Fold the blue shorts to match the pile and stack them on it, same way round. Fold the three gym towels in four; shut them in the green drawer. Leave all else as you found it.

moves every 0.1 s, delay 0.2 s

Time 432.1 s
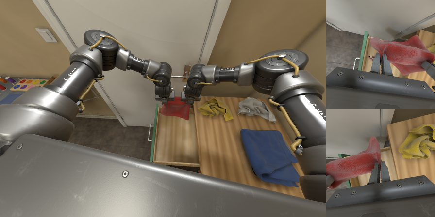C556 R540648366513591539599490491005e579554318 L502649367509592539599494492006e444552347 E512556

R502526516512500499500e502531494 L502526517511500499500
R501526516511500500500e500528494 L500526516511500499500
R500525515511500500500e500528493 L500525515511500500500
R501524512509500499500e500528492 L500525512509500500500e502528495
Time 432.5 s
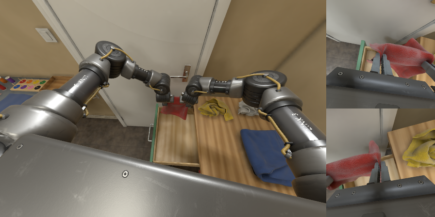C556 R541659373516584552599490487005e579569316 L503659376511584552599494490006e446561346 E512556

R502524510507500499500 L501524510507500500500e497530494
R501523507 L500523507504500499500
R500522504 L500521505
R500519502 L499519502e499517495
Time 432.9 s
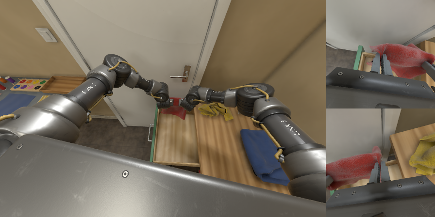C556 R541671379516576562598491486006e578581313 L503671381511577563599495489006e447575344 E512556

R501517501 L500517501e495518495
R501513502 L499514501e497516495
R500511501 L500510501
L500505501
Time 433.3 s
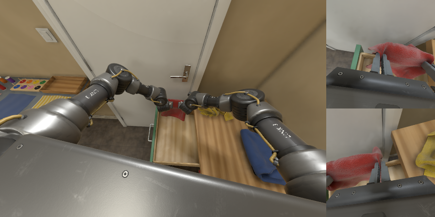C556 R541678380516576563599491486006e576585312 L503678382511577563599494489006e447580342 E512556

L499502500
hold
hold
hold
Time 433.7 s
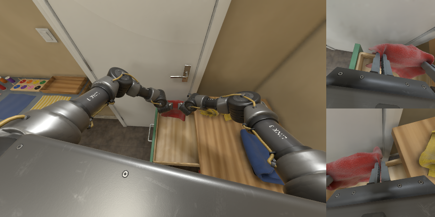C556 R541681380516576563599491486006e574587312 L503681383511577563599494489006e447583341 E512556

L500500500
hold
hold
hold
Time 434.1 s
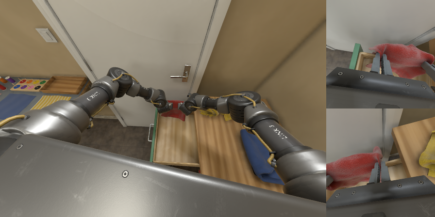C556 R541681380516576563599491486006e575587312 L503681383511576563599494489006e447583341 E512556

hold
hold
hold
R500501501501500500500 L500501501501500501500
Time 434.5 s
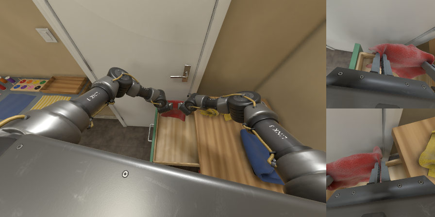C556 R541681380516576563599491486005e575587312 L503681383511577563599494489006e447583341 E512556

R501502503 L500501502
R501503504502500500500 L500502504502500500500
R501503505502500500500 L499503506503500500500
R500504505503501499500 L499504506
R500505505503501499500 L500504505503501500500
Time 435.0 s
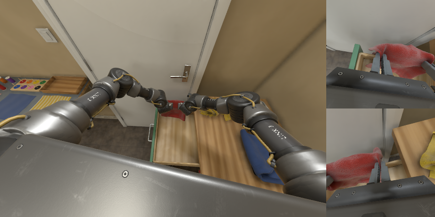C556 R541682382516575564599491486005e574588311 L503682384511575565599495489006e448584341 E512556

R501507503503500500500 L500506504503500500500
R501508502503500500500 L500508502504500500500e500511496
R501509499504500500500 L500508499e498514495
R500508496 L499508495503500500500e496512495
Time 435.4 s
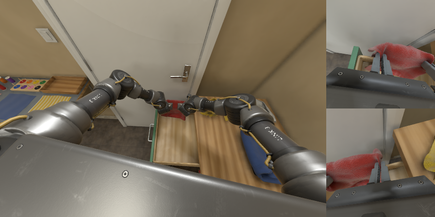C556 R541684383516573566599491485005e572590311 L503684386512573567599495489006e449585340 E512556

R499506491502500500500e505508495 L498506492
R499504488e508508495 L498505488
R500502486e509505497 L499501487
R501501485e509502498 L499500485
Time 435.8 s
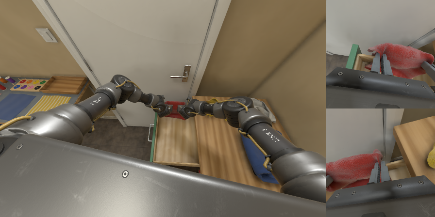C556 R541687382516570569599492485006e572593309 L503687384512571570599495488006e448590338 E512556

R500500485 L498500485
R499499486 L498500485
R499500486 L499501486
R500500488 L499500488
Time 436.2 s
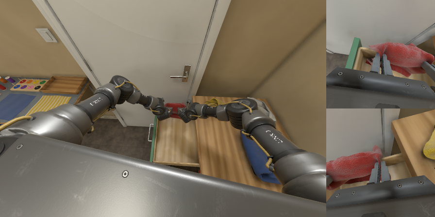C556 R541688376516570570599492485006e576594308 L503687379512570570599495488006e447591338 E512556

R500500490 L499500490
R500500493 L499500493
R500500496 L499500496
L500500498
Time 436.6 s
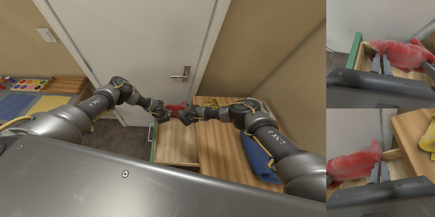C556 R540687371516570570599492485006e579595307 L502687374512570570599495488006e446592338 E512556

hold
hold
hold
hold
hold
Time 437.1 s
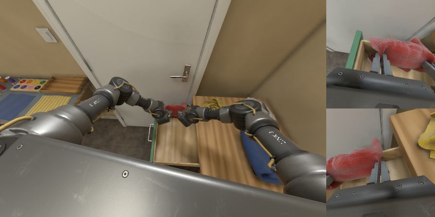C556 R540688370516570569599492485005e579595307 L502688372512570570599495488006e445592337 E512556

R500500494 L499499494
R500499487 L499499488
R500499481501501499500 L498499482501500500500
R499499480e504502498 L498499480
R499500478e504502498 L498500478501500501500
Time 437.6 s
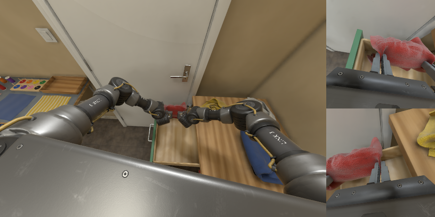C556 R540687367516570570599492485006e581595306 L502687369512570570599495488006e445593337 E512556

R499500479501500499500 L498500479501500501500
R499502480 L498501480
R500502481501501500500 L498502482501500500500
R500503483501501500500 L499503483501500500500
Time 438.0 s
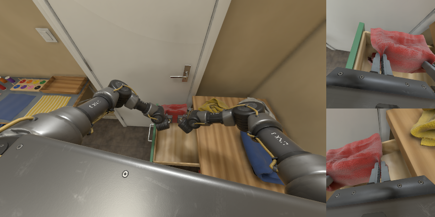C556 R540687359517569570598491485006e583596306 L502687361512569571599496488006e444595336 E512556

R500503485501500500500 L499503485501500500500
R500503488 L499502488
R499502490 L499502490501500500500
R500501494 L499501494
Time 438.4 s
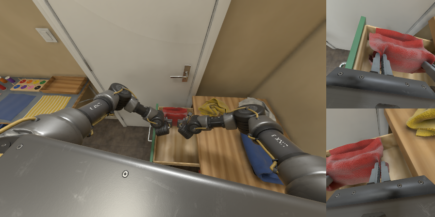C556 R539688352517568571598491484006e584598304 L501688355512569572599495488006e443598334 E512556

hold
hold
hold
hold
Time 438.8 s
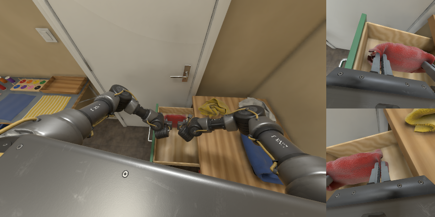C556 R539689349517568571598492485006e585599303 L501689352512568572599495488006e443600333 E512556

hold
hold
hold
hold
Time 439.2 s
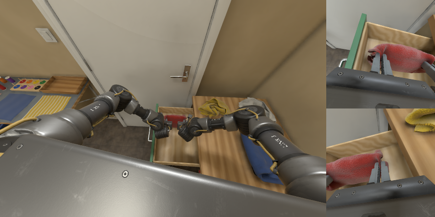C556 R539689349517568571598492485006e585599303 L501689352512568572599495488006e443600333 E512556

hold
hold
hold
hold
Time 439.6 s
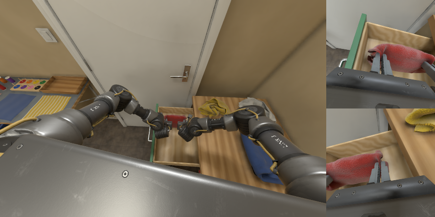C556 R539689349517568571598492485006e585599303 L501689352512568572599495488006e443600333 E512556

hold
hold
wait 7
R500503494 L499503494
R500505488 L499505488
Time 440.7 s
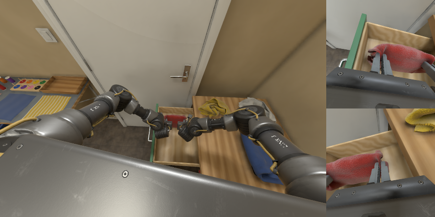C556 R539689349517568571598492485006e585599303 L501689352512568572599495488006e443600333 E512556

R500507483501501500500 L499507483
R500508482 L498508481500500501500
R499509481e494506498 L498510480
R499509481 L498509480
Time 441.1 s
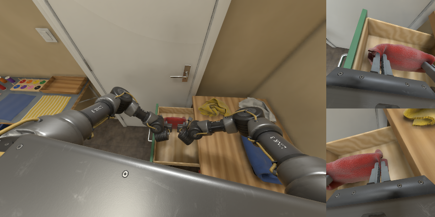C556 R539692343517568572598492484006e584601302 L500691346512568572599495488006e444603331 E512556

R499508482500500499500 L498509481
R499508482 L499508482
R500507485 L499507485
R500506488 L499506487
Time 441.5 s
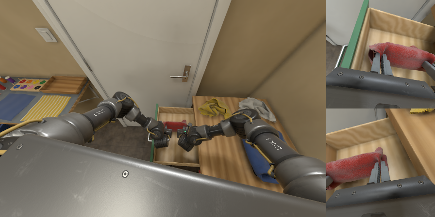C556 R538695336517567572598491484006e583603301 L500695339512568572599496488006e445606329 E512556

R500504493 L499503493
hold
hold
hold
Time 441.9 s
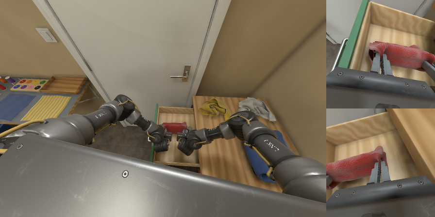C556 R538697332517567572598491484006e582605300 L500697335512568572599496488006e446609327 E512556

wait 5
R500499499500500500508 L500500499
R500499499500500500510 L500500499500499500506
R501500498500500500507 L500500498
R500500498500500500508 L500500497500500500517
R499497497 L500498497
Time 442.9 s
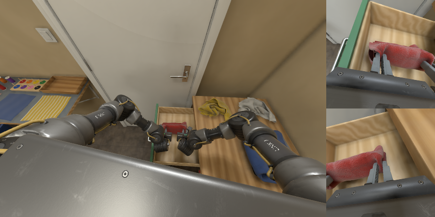C556 R538697332517567572598491484016e582605300 L500697335511568572599496489012e446610326 E512556

R499494496500500500517 L500494497500500500508
R500489495498500500500 L500489496498500500500
R500484495497500500505 L500484495497500500504
R499478495496501501500 L500478494496500500500
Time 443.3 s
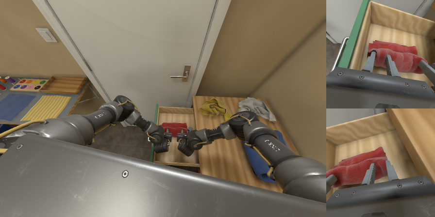C556 R538695331517568572598491484031e584605299 L500695333511568572599496489031e443610326 E512556

R498473494495500501504 L500473494496500500504
R498468495495500501500 L500468496495500500500
R498465497494500500500 L501466497494500500500
R499468499493500500500 L500468499492500500500
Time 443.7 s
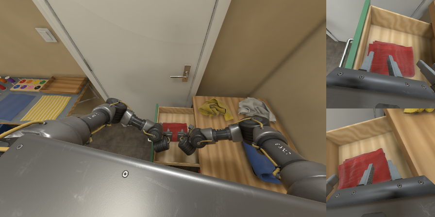C556 R538685328517572567598491485040e596610290 L500686331511573568599495489039e431616322 E512556

R500473501492500500500 L500473500491500500500e476538448
R500475502492500501500e481545440 L500475501492500500500e489535444
R500473502490500501500e463544441 L501473502491500500500e506536436
R501470502489500500500e445537452 L501470502489500501500e524533432
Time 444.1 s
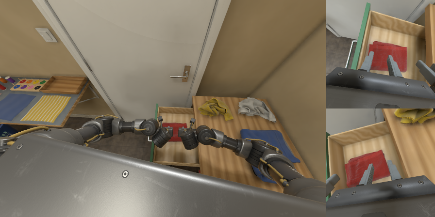C556 R537674328516579560599490486040e598624271 L500675331511580560599494490039e421628306 E512556

R502468502488500500500e433527469 L499468502488500501500e539525439
R501468502488500500500e435514489 L499468502488500501500e549515455
R499471502488500501500e445505503 L500470503488499501500e551506472
R498476502490500501500e461499511 L501475502491500501500
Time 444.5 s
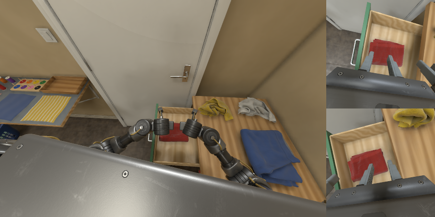C556 R538662330515587546599489488040e577640251 L500663332510588546599494490039e429641279 E512556

R499482502493501500500e475497512 L502481501494500500500
R499489501 L501490500497500500500
L501496500
hold
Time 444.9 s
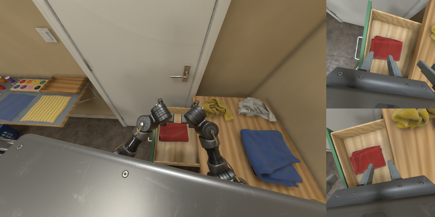C556 R538653330514593533599489489040e559641253 L499652332509594534599493491039e446642271 E512556

hold
R500500500
L500500500
B500500498
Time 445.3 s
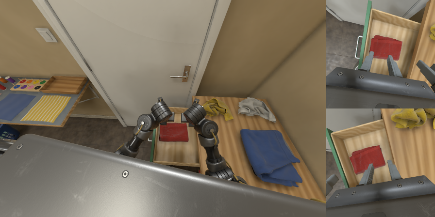C556 R538651330515593533599488489040e558641254 L500651333509594533599493491039e447642271 E512556

B500500490
B500500476
B500500461
L502500500 B500500448
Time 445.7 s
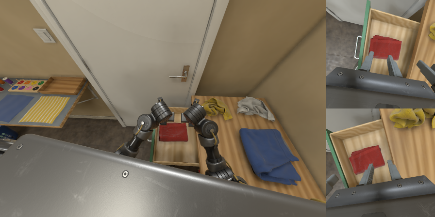C556 R538651330515593533599488489040e558641254 L500651333509594533599493491039e447642271 E512556

R502500499 B500500438
B500500431
B500500427
L501500499 B500500428
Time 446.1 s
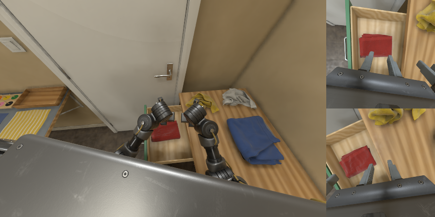C556 R538651330515593533599488489040e558641253 L500652333509594533599493491039e447642271 E512556

B500500429
B500500436
B500500446
B500500457
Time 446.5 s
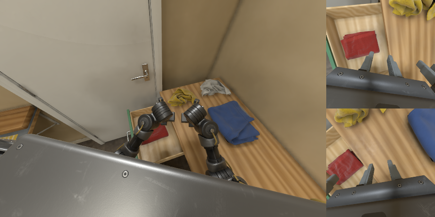C556 R538651330515593533599488489040e557641255 L500652332509594533599493491039e446642270 E512556

L498500500 B500500471
B500500486
R498500501 L498500500
hold
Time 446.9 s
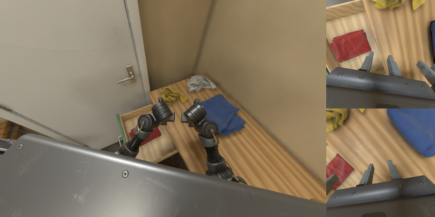C556 R538651330515593533599489489040e558641253 L500652333509594533599493491039e447642271 E512556

hold
hold
hold
hold
L502500502501499499500
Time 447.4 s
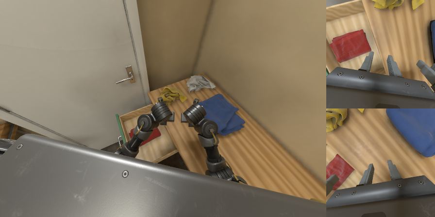C556 R538651330515593533599488489040e558641254 L500652333509594533599493491039e447642271 E512556

L504499506502497498500
L507498510503495497500
L509498514503494496500
L512498517504493495500
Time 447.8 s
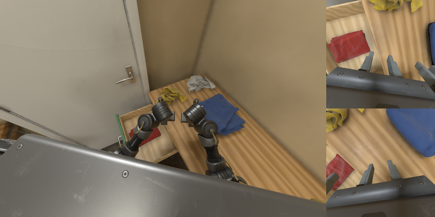C556 R538651330515593533599488489040e558641254 L501651334510593535599492494039e447642272 E512556

L514497520505491494500e500495518
L516496522505489492500e500494520
L518495524505488490500e498493523
L519496526505488489500e496492526
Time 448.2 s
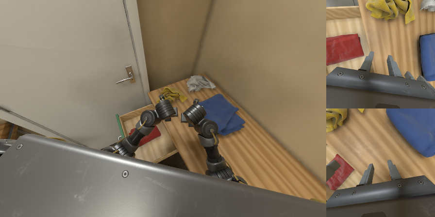C556 R538651330515593533599488489040e558641254 L506650341512590542599484505039e446641279 E512556

L520496528505487488500e496490528
L520496529505486486500e496488530
L520496529504486485500
L517500527501485485500
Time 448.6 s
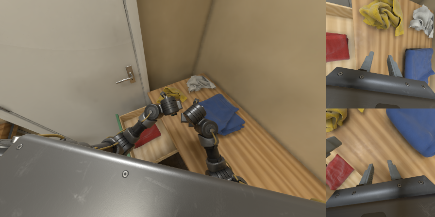C556 R538651330515593533599488489040e558641254 L514649352518584551592468521039e445637289 E512556

L515503526499485484500e494484529
L512506525498484484500e493482530
L509507526497483484500e492480531
L505509526495483484500e492480529
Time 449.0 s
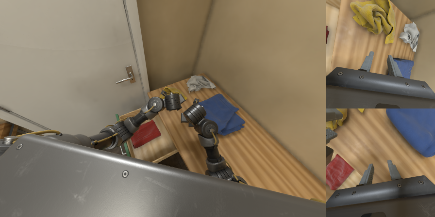C556 R538651330515593533599488489040e558641254 L521649364524579557577449539039e443631302 E512556

L501509527494482484500e491479528
L496509527493481484500e491478527
L492508528492480484500e490477526
L487508528491480485500e490476525
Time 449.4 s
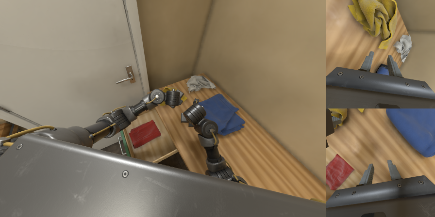C556 R538652330515593533599488489040e558641254 L523653375526577558551438559039e440622315 E512556

L483507528491479486500e491475523
L479506528490478487500e491474521
L477504528490478487500e491474520
L475503527491478488500e491475518
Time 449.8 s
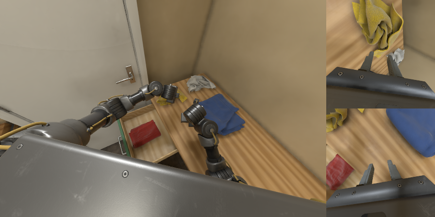C556 R538651330515593533599488489040e558641254 L517656386526579556518439577039e436612325 E512556

L473502526491478489500e491476517
L473500524491479490500e492477515
L473498521492479490500e492479513
L474497519493480491500e492481510
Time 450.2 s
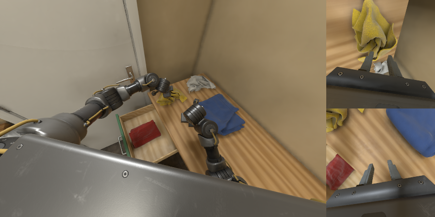C556 R538651330515593533599488489040e558641254 L507657398522582553483450585039e432602333 E512556

L476496517494482493500e494482509
L478496515495485494500e495484508
L481496512496487495500e495487506
L484497510497489496500e496490504
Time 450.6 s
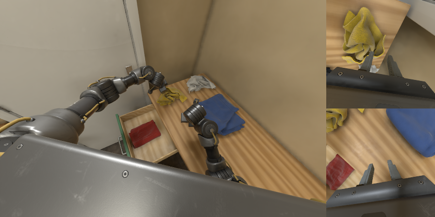C556 R538651330515593533599488489040e558641254 L497656406518584550455462580039e430593338 E512556

L489498507497492497500e498492503
L493498504498495498500e499495502
L496499502499497499500e499498501
hold
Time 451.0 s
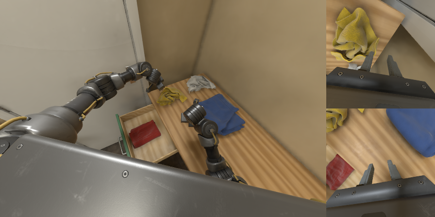C556 R538652330515593533599488489040e558641254 L490655410516586549441469574039e428589340 E512556

hold
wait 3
L501499499
hold
hold
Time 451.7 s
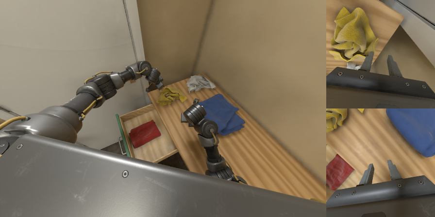C556 R538651330515593533599488489040e558641254 L490655410515586549440469574039e428588340 E512556

hold
R499500501
R496499507502498500500
R491499517505495499500
R484498529508492499500
R478498540511489499500
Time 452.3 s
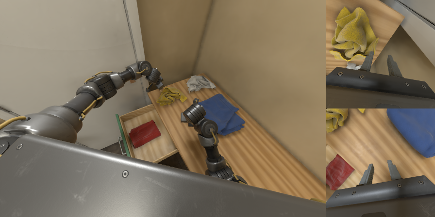C556 R537651331514593534599488489040e558640255 L490655410515586549440469574039e428588340 E512556

R471498547512485500500
R467500550513482500500
R465503550512479500500
R466507548511478500500e522473542
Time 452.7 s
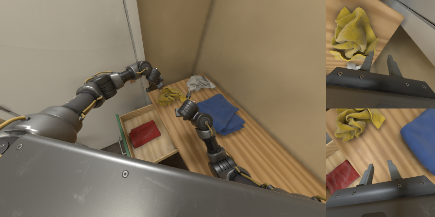C556 R527651349508586550599487506040e565635268 L490655410515586549440469574039e428588340 E512556

R472512544508478500500e523468543
R483516539504478500500e524464542
R496520534500480500500e524461539
R510520529497483500500e523459536
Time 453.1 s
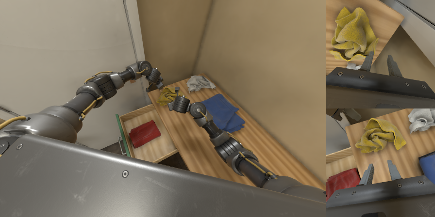C556 R515654366495579561594484529040e572626282 L490655410515586549440469574039e428588340 E512556

R523518525494487499500e522458532
R533514521492490499500e520459528
R539509518492494499500e518462523
R540504515492497500500e516466518
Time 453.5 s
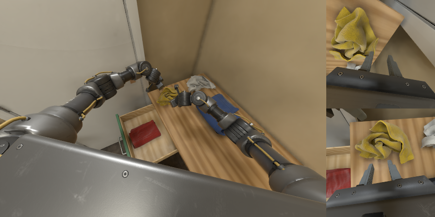C556 R518662379482581556584484551040e581610296 L490655410515586549440469574039e428589340 E512556

R536500511493499500500e512472514
R529498508495501500500e509478510
R520498505497501500500e506485506 L500500500
R509498502498500500500
